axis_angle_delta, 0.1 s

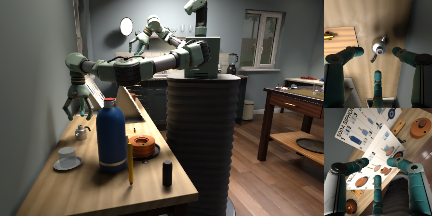R 456 -189 399, 57 3 -82, -74 -41 -53, 43, tips 0 -30 147, 26 15 147, -26 15 147. L 574 359 113, 2 3 -100, 67 74 3, 67, tips 0 42 147, 36 -21 147, -36 -21 147. Base. Camera 95 1175 391, 12 -96 -26, -99 -12 1

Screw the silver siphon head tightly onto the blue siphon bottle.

right position: 0.0 0.0 0.0; rotation: 0.96 -0.22 0.19 0.1; gripper: 4.4; thumb: 0.0 0.0 -0.1; index: -0.1 -0.1 0.0; middle: 0.0 0.0 0.0
left position: 0.7 0.2 -1.3; rotation: -0.26 0.22 0.94 6.4; gripper: 6.8; thumb: 0.0 0.0 0.0; index: 0.1 0.0 0.0; middle: 0.0 0.0 0.0
base: 0.0 0.0 0.0
